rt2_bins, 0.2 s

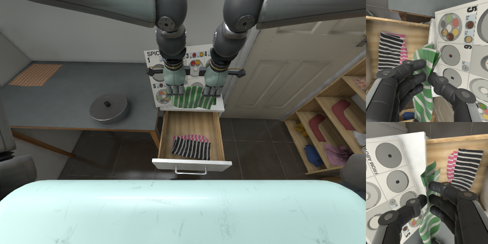R 515 -113 1002, 27 0 -96, -96 1 -27, 0, tips 0 -8 144, 23 12 146, 0 9 146, -23 11 146. L 522 29 1001, 25 1 -97, 97 0 25, 0, tips 0 10 145, 23 -11 146, 0 -8 145, -23 -11 147. Base. Head 0 58. Camera 124 -1 1374, 53 0 -85, 0 -100 0

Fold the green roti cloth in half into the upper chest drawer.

0 128 128 127 128 128 128 255 128 128 128 128 128 128 128 128 128 128 128 128 128 128 127 128 128 128 255 128 128 128 128 128 128 128 128 128 128 128 128 128 128 128 128 128
